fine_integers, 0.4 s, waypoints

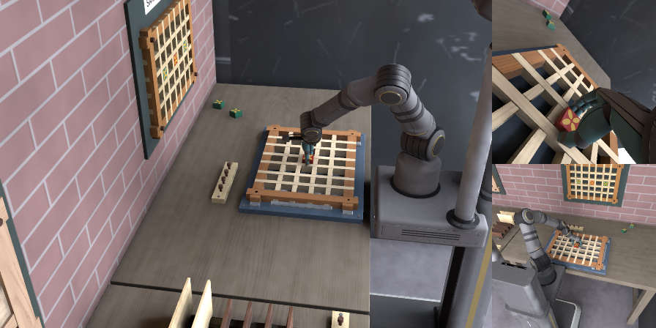R 399 -122 38, 0 0 -100, 0 -100 0, 39, tips 12 14 104, 17 65 105, 3 66 105. Base. Camera 285 1535 1072, 16 -83 -54, -98 -18 -2
39868,-12235,3765,31388,-36,7,3918,1155,1365,10447,1745,6506,10550,334,6578,10525,0,0,0

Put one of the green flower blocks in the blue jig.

39880,-12234,7344,31389,-37,12,4358,1255,1165,10447,1744,6735,10549,335,6732,10521,0,-11,0
